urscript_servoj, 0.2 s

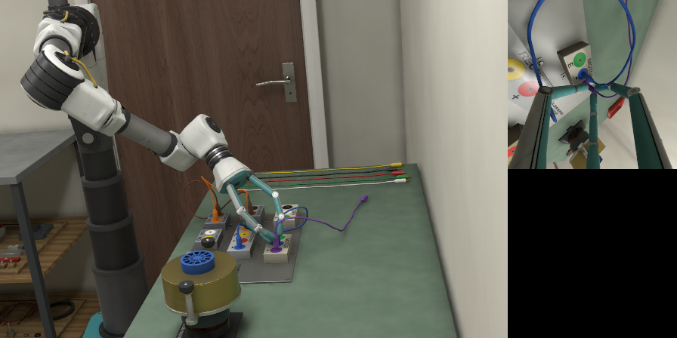R joints 69 82 -114 116 10 -68 126, 497 -589 58, 47 -57 -67, 37 -57 74, 13, tips 0 -16 199, 10 6 198, -8 8 198. Torso joints 459. Base. Camera 516 -1955 664, -3 95 -31, 99 0 -11
servoj([1.2081, 1.4348, -1.9980, 2.0229, 0.1819, -1.1884, 2.2070])
rq_move(236)
set_thumb([0.000, -0.016, 0.199])
set_index([0.010, 0.006, 0.198])
set_middle([-0.008, 0.008, 0.198])
set_torso([0.459])
set_base([0.000, 0.000, 0.0000])

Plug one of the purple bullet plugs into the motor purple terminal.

servoj([1.1807, 1.4526, -2.0065, 2.0231, 0.0882, -1.1623, 2.2973])
rq_move(255)
set_index([0.001, 0.002, 0.196])
set_middle([0.000, 0.003, 0.196])
set_base([0.000, 0.000, 0.0001])
